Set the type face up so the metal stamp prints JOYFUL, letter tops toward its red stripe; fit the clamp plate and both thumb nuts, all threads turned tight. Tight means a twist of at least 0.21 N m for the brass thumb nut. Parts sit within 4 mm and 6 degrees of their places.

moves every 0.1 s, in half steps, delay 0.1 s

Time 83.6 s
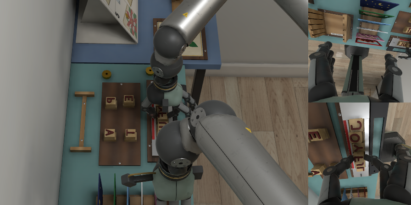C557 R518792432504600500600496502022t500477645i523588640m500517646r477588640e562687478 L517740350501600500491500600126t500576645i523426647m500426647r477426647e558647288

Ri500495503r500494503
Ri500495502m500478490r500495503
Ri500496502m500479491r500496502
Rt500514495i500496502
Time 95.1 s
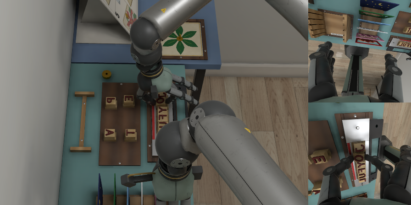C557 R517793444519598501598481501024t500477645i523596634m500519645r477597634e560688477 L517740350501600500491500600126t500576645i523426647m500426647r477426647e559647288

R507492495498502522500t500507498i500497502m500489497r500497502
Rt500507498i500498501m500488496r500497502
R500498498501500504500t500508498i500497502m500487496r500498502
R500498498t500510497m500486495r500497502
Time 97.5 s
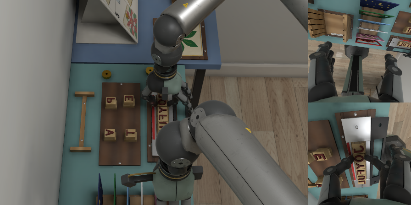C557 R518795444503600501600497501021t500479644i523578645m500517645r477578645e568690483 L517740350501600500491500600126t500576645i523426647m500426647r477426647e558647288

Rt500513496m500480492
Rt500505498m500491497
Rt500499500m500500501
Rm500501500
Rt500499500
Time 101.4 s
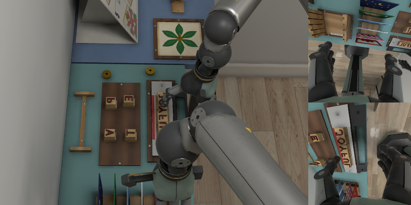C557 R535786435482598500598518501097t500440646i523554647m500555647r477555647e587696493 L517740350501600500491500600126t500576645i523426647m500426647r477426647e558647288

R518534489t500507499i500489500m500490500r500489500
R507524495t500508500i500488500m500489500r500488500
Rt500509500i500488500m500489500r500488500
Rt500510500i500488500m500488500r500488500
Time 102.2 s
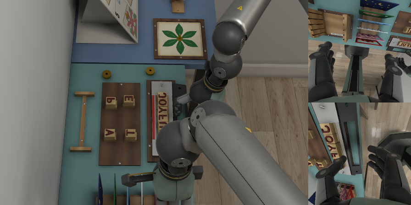C557 R539792433479598500598521501053t500458645i523526647m500529647r477527647e588699493 L517740350501600500491500600126t500576645i523426647m500426647r477426647e558647288

R501498496t500512500i500495500m500495500r500495500
Rt500512500i500496500m500495500r500496500
Rt500512500
Rt500503499i500497499r500497499
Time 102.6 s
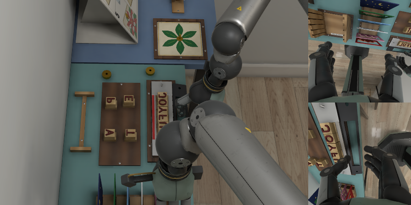C557 R539792433479598500598521501031t500470645i523519647m500519647r477519647e587698493 L517740350501600500491500600126t500576645i523426647m500426647r477426647e558647288

Rt500512496i500493498m500493498r500493498
Rt500503500i500500499m500500499r500499500
R500506502t500504500i500502500m500501500
R497520506500500502500t500500501i500501500m500501500r500501500e507516503
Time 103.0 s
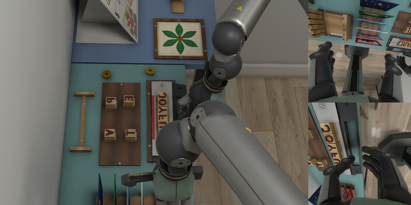C557 R539792433479598500598521501016t500480643i523514646m500514646r477514646e587698493 L517740350501600500491500600126t500576645i523426647m500426647r477426647e558647288

R495530507t500508497i500496499m500496499r500496498e506520503
R495530503t500501501i500501501m500501501r500501500e496512499
R496524499t500503499i500500501m500499500r500500501e490508498
R498518498t500498502i500503501m500503501r500503501e493506497
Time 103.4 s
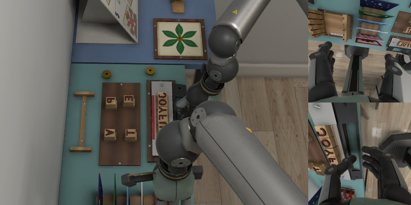C557 R537798434479598500598521501013t500484643i523514646m500514646r477514645e588701493 L517740350501600500491500600126t500576645i523426647m500426647r477426647e559648288

R498512498e494506499 Le497502504
R498508498
hold
hold
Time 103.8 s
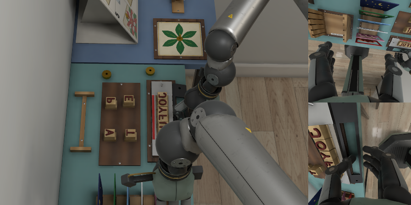C557 R537801434479598500598521501017t500482645i523517647m500516646r477516646e586703493 L517740350501600500491500600126t500576645i523426647m500426647r477426647e559648288

Rt500502500i500498500m500498500r500499500
Rt500506500i500495500m500495500r500495500
hold
Rt500506500i500495500m500495500r500495500
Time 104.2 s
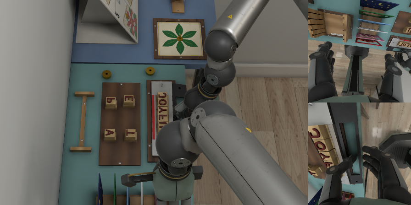C557 R537801434478598500598522501012t500484645i523514647m500514647r477514646e586703493 L517740350501600500491500600126t500576645i523426647m500426647r477426647e559648288

R502500498t500506500i500495500m500495500r500495500
Rt500506499i500495500m500495500r500495500
Rt500507499i500495500m500498500r500495500
Rt500503499i500499500r500499500
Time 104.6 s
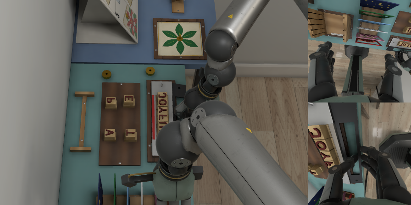C557 R537801434478598500598522501005t500488646i523510647m500510647r477510647e587703493 L517740350501600500491500600126t500576645i523426647m500426647r477426647e559648288

Rt500505498i500498499m500497499r500498499
Rt500507497i500497498m500496498r500497498
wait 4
R502500498m500497499
R504498499
hold
hold
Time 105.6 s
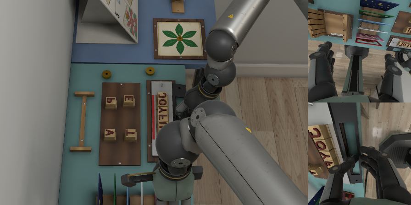C557 R537801434478598500598522501003t500489645i523509647m500509647r477509647e587703493 L517740350501600500491500600126t500576645i523426647m500426647r477426647e559648288

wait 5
R504500489
R505500476
R503500466
R502500460
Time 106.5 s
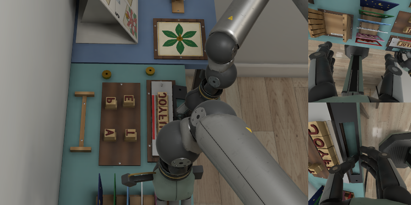C557 R537801432478598500598522501003t500489645i523509647m500509647r477509647e584702492 L517740350501600500491500600126t500576645i523426647m500426647r477426647e559648288

R505500454
R505500452
R503500452
R503500452
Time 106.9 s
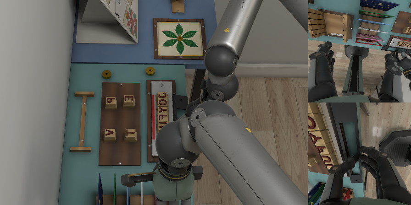C557 R537801423478598500598522501002t500489645i523509647m500509647r477509647e573701487 L517740350501600500491500600126t500576645i523426647m500426647r477426647e559648288

R503500452
R503500452
R503500452
R505500452
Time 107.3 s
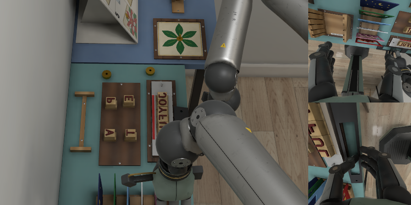C557 R537801412478598500598522501002t500489645i523509647m500509647r477509646e561700479 L517740350501600500491500600126t500576645i523426647m500426647r477426647e559648288

R505500452
R502500458
R503500464
R503500472
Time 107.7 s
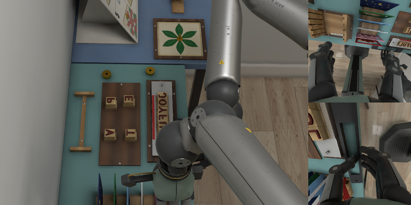C557 R538801403478598500598522501002t500489645i523509647m500509647r477509646e550700469 L517740350501600500491500600126t500576645i523426647m500426647r477426647e559648288

R501500484
R501500494
hold
hold
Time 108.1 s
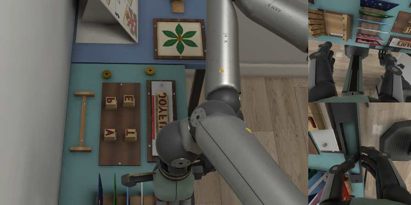C557 R538801399478598500598522501002t500490645i523509647m500509647r477509646e547700465 L517740350501600500491500600126t500576645i523426647m500426647r477426647e559648288

Rt500502499i500498499m500498499r500498499
Rt500501500i500499500m500499500r500499500
Rt500499500i500501500m500501500r500501500
Rt500499500
Rt500499500i500502500m500502500r500502500
Rt500498500r500502500
Rt500494500i500505500m500505500r500505500
Rt500493500i500504500m500504500r500504500
Rt500494500
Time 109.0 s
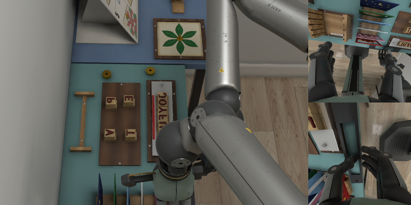C557 R538801399479598500598521501010t500486645i523513647m500513647r477513647e547700465 L517740350501600500491500600126t500576645i523426647m500426647r477426647e559648288

Rt500498500
R502492498
R502484498t500501500
R502480498t500498500i500504500m500504500r500504500e498484498
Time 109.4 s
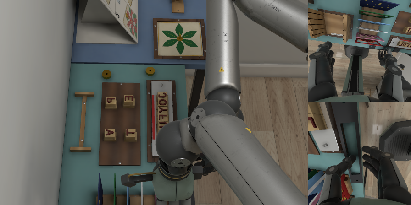C557 R538800399479598500598521501015t500482645i523515647m500515647r477515647e547700465 L517740350501600500491500600126t500576645i523426647m500426647r477426647e559648288

R502480498t500494500i500507500m500507500r500507500e498482498
R496484497500500498500t500498500i500503500m500503500r500503500
R489494496501500496500t500496500i500504500m500504500r500504500
R483500493501500494500t500494500i500506500m500506500r500506500
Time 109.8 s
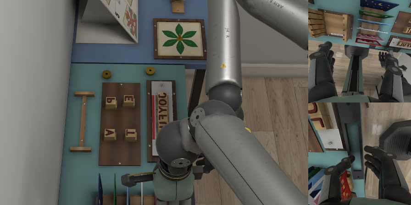C557 R537797399480598500598520501023t500479645i523520647m500520647r477520647e547696465 L517740350501600500491500600126t500576645i523426647m500426647r477426647e558647288

R481502492499500494500t500490500i500509500m500509500r500509500
R487500493t500498500i500501500m500501500r500501500
R496498497t500498500i500502500m500502500r500502500
R500498498t500496500i500504500m500504500r500504500
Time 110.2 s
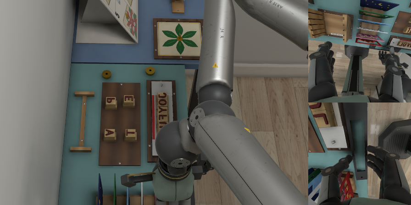C557 R534798398483599499599517501035t500473645i523525647m500525647r477525647e547696465 L517740350501600500491500600126t500576645i523426647m500426647r477426647e558647288

Rt500492500i500508500m500508500r500508500
Rt500490500i500510500m500510500r500510500
hold
hold
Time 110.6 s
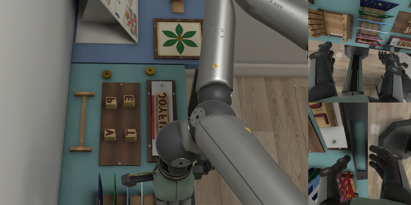C557 R534798398483599499599517501050t500466645i523533647m500533647r477533647e547696465 L517740350501600500491500600126t500576645i523426647m500426647r477426647e558647288

hold
hold
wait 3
R502506498502500498500
R502514498
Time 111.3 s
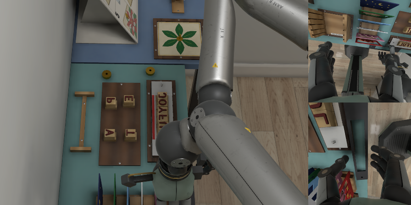C557 R534798398483599499599517501056t500463645i523536647m500536647r477536647e547696465 L517740350501600500491500600126t500576645i523426647m500426647r477426647e558647288

R503516496
R502512498
R502508498
R502504498
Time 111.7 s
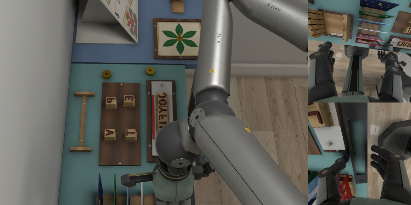C557 R534801398484599500599516501056t500463645i523536647m500536647r477536647e546698464 L517740350501600500491500600126t500576645i523426647m500426647r477426647e558647288

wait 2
Rt500502500i500498500m500498500r500498500
Rt500505500i500495500m500495500r500495500
Ri500495500m500495500r500495500
Rt500506500i500494500m500494500r500495500
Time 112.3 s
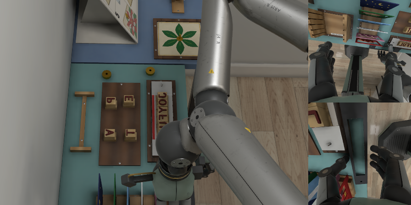C557 R534802398484599500599516501051t500465645i523533647m500533647r477533647e546699464 L517740350501600500491500600126t500576645i523426647m500426647r477426647e558647288

Rt500506500i500494500m500494500r500495500
Rt500504499i500498499m500498499r500498499
Rt500512497i500494499m500493499r500493499
Rt500515496i500493498m500492498r500492498
Rt500516495i500491498m500491498r500491498
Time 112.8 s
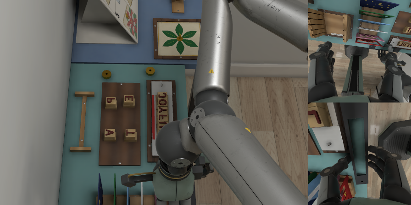C557 R534802398484599500599516501039t500471645i523528647m500528647r477528646e546699464 L517740350501600500491500600126t500576645i523426647m500426647r477426647e558647288

Rt500519494i500489498m500489498r500490498
Ri500490498
Ri500489498r500489498
Rt500518495i500490498r500490498
Rt500517495
Ri500491498m500490498r500491498
R502496498t500515496m500491498
R502476498500500498500
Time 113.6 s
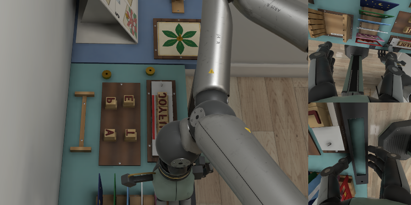C557 R534802398484599500599516501038t500472645i523527647m500527647r477527646e546699464 L517740350501600500491500600126t500576645i523426647m500426647r477426647e558647288

R502456500501500496500r500492498
R500442510501500494500i500492498
R497442524500500490500t500515496
R492460543501500486500
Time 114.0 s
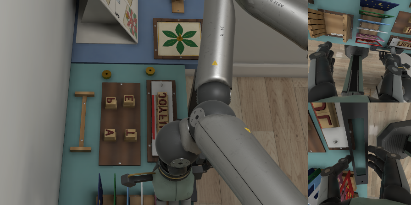C557 R534794399486599500599514501038t500472645i523527647m500527647r477527646e548694465 L517740350501600500491500600126t500576645i523426647m500426647r477426647e558647288

R488482561501500484500
R482494570501500484500e543500541
R478498569501502484500e535496531
R471498564500502488500e526486521
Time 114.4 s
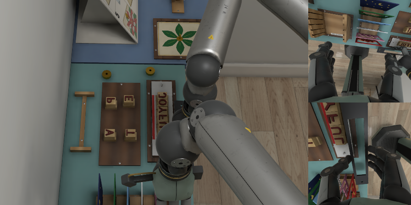C557 R531789411498600500600502501038t500472645i523527647m500527647r477527646e557692475 L517740350501600500491500600126t500576645i523426647m500426647r477426647e558647288

R464498558500500492500e517482509
R460498557501500496500
R461500554
R469512543
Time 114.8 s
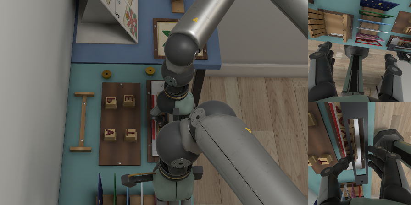C557 R523789425505600500600495501038t500472645i523527647m500527647r477527646e562690479 L517740350501600500491500600126t500576645i523426647m500426647r477426647e559648288

R478522530502500500500
R489516514
hold
hold
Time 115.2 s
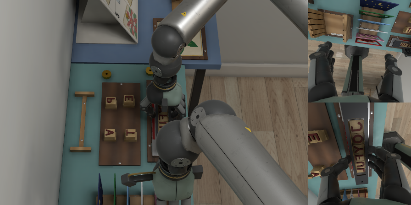C557 R518793433505600500600495501038t500472645i523527647m500527647r477527646e563692480 L517740350501600500491500600126t500576645i523426647m500426647r477426647e559648288

hold
hold
R502500498
R503502496
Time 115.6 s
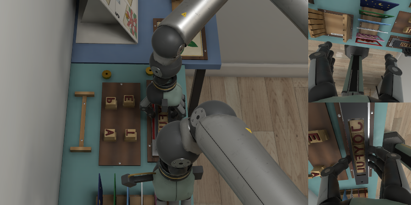C557 R518793433505600500600495501038t500472645i523527647m500527647r477527646e563692480 L517740350501600500491500600126t500576645i523426647m500426647r477426647e559648288

hold
hold
R502498498
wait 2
R502498498
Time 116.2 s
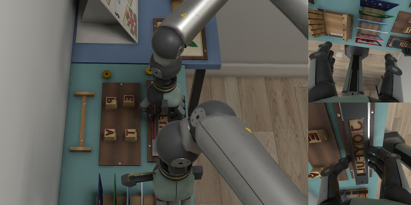C557 R518793432505600500600495501038t500472645i523527647m500527647r477527646e562692479 L517740350501600500491500600126t500576645i523426647m500426647r477426647e559648288

R502500498
hold
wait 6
R504498499
hold
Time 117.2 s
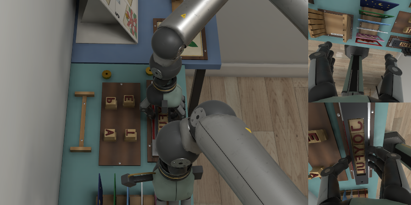C557 R518794432505600500600495501038t500472645i523527647m500527647r477527646e562692479 L517740350501600500491500600126t500576645i523426647m500426647r477426647e559648288

hold
R502498498
Rt500514496
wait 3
R502498498
hold
R502500498
hold
hold
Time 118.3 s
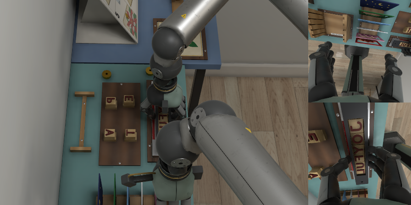C557 R518794432505600500600495501038t500472645i523527647m500527647r477527646e562692479 L517740350501600500491500600126t500576645i523426647m500426647r477426647e559648288

R500498498
R502500498
R502500498
R502500498
hold
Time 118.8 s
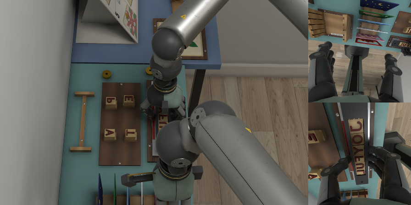C557 R518795432505600500600495501038t500472645i523527647m500527647r477527646e562692479 L517740350501600500491500600126t500576645i523426647m500426647r477426647e559648288

R502500498
R502500498
R502500498
R500502498
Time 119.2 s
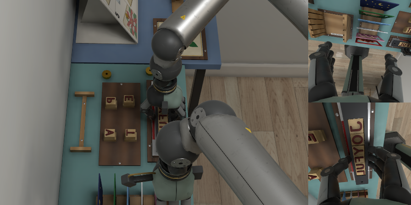C557 R518795432505600500600495501038t500472645i523527647m500527647r477527646e562693479 L517740350501600500491500600126t500576645i523426647m500426647r477426647e559648288

hold
R502500498
R502500498
R502502498
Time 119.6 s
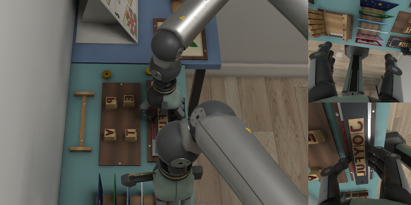C557 R518796432505600500600495501038t500472645i523527647m500527647r477527646e562693479 L517740350501600500491500600126t500576645i523426647m500426647r477426647e559648288

R502502498
R502498498
hold
hold
hold
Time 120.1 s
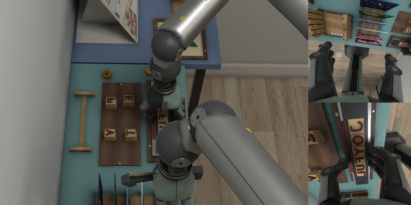C557 R518796432505600500600495501038t500472645i523527647m500527647r477527646e562693479 L517740350501600500491500600126t500576645i523426647m500426647r477426647e559648288

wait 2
Rt500509498i500494499m500494499r500494499
Rt500502500i500499500m500499500r500499500
Rt500499500i500501500m500501500r500501500
hold
Ri500501500m500501500r500501500
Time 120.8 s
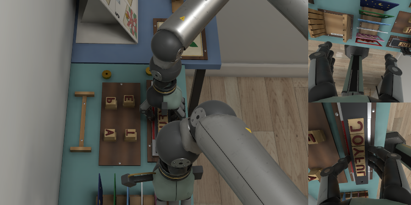C557 R518796432505600500600495501041t500470645i523528647m500528647r477528647e562693479 L517740350501600500491500600126t500576645i523426647m500426647r477426647e559648288

Rt500499500i500501500m500501500r500501500
Rt500497500i500504500m500504500r500504500
Rt500494500i500505500m500507500r500505500
Rt500493500m500506500
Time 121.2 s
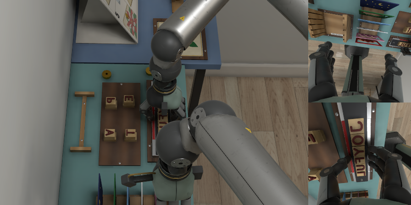C557 R518796432505600500600495501045t500468645i523531647m500530647r477531647e562693479 L517740350501600500491500600126t500576645i523426647m500426647r477426647e559648288

Rt500496500m500503500
Rt500499500
hold
R502490498
R502466498
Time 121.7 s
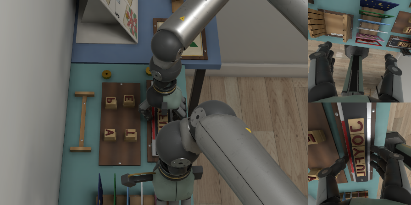C557 R518796432505600500600495501053t500464645i523533647m500535647r477534647e562693479 L517740350501600500491500600126t500576645i523426647m500426647r477426647e559648288

R502444498
R504438499
R504448499
R502472498
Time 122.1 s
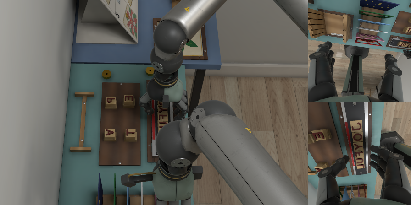C557 R518786432504600500600496501053t500464645i523534647m500535647r477534647e564690480 L517740350501600500491500600126t500576645i523426647m500426647r477426647e559648288

R500490498
hold
hold
Ri500502500r500502500
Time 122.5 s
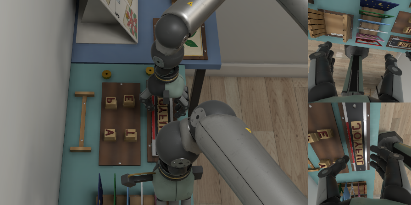C557 R518783432505600500600495501053t500464645i523534647m500535647r477534647e565689481 L517740350501600500491500600126t500576645i523426647m500426647r477426647e559648288

Rt500492503i500512501m500507502r500511501
Rt500478504i500536500m500521503r500537500
Rt500468502i500552492m500533501r500554491
Rt500470498i500549485m500531497r500552483
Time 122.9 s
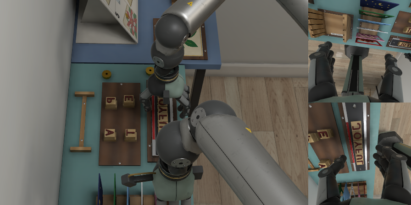C557 R518783432505600500600495501079t500451648i523557649m500548650r477557649e565689481 L517740350501600500491500600126t500576645i523426647m500426647r477426647e559648288

Rt500481497r500529487
Rt500488496i500515490r500516489
Ri500509494r500508494
Ri500506496m500502500
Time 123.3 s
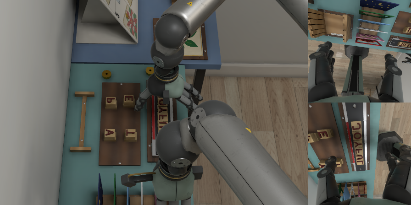C557 R518783432505600500600495501126t500428646i523596634m500573647r477599632e565689481 L517740350501600500491500600126t500576645i523426647m500426647r477426647e559648288

R497498506t500501499i500504496m500497500
R479500522500496500500t500505500m500493500
R458502539500488500500t500509500m500490500
R440502556500480502500t500510500m500490500
